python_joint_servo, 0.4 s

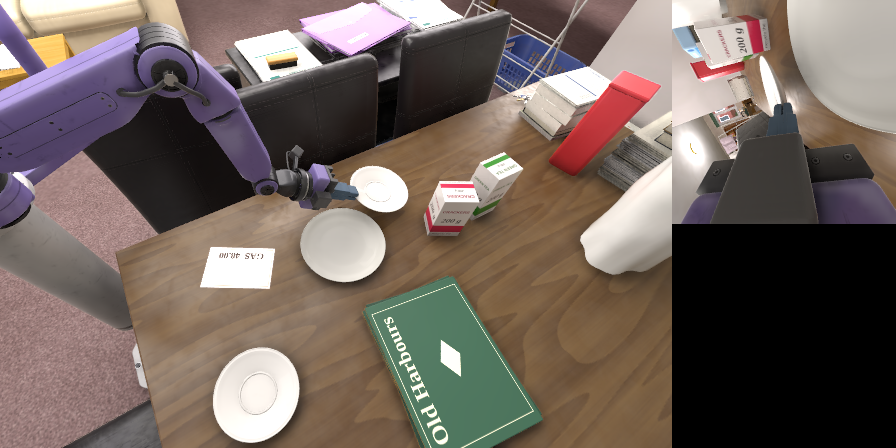R joints -4 -46 70 96 8 -48 88, 515 419 836, 65 60 -47, -35 -32 -88, 1. Camera 666 -42 1410, -21 52 -83, 91 42 3
arm.servo_j([-0.067, -0.794, 1.226, 1.683, 0.139, -0.846, 1.535])
arm.gripper.move(0.001)

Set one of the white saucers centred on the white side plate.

arm.servo_j([0.089, -0.853, 1.196, 1.958, 0.056, -1.092, 1.575])
arm.gripper.move(0.000)
